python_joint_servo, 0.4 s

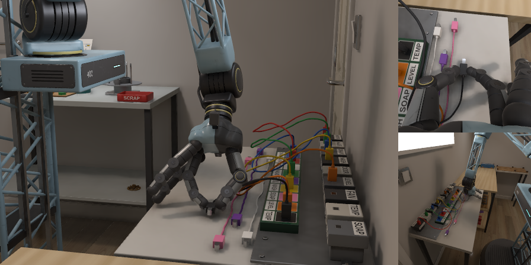R joints 38 51 25 128 75 -56 77, 522 -306 33, 1 -63 -78, -100 -2 0, 12, tips 0 -22 176, 30 114 166, 0 14 177, -30 116 163. Torso joints 597. Base. Camera 673 -1274 394, -17 96 -22, 98 18 0
arm.servo_j([0.671, 0.890, 0.434, 2.235, 1.309, -0.975, 1.345])
arm.gripper.move(0.012)
arm.move_thumb(0.000, -0.022, 0.176)
arm.move_index(0.030, 0.114, 0.166)
arm.move_middle(0.000, 0.014, 0.177)
arm.move_ring(-0.030, 0.116, 0.163)
torso.move(0.597)
base.move(0.000, 0.000, 0.000)

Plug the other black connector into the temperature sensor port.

arm.servo_j([0.791, 0.705, 0.536, 2.221, 1.558, -0.828, 1.035])
arm.gripper.move(0.001)
arm.move_thumb(0.000, -0.015, 0.174)
arm.move_index(0.030, 0.101, 0.174)
arm.move_middle(0.000, 0.005, 0.174)
arm.move_ring(-0.030, 0.104, 0.171)
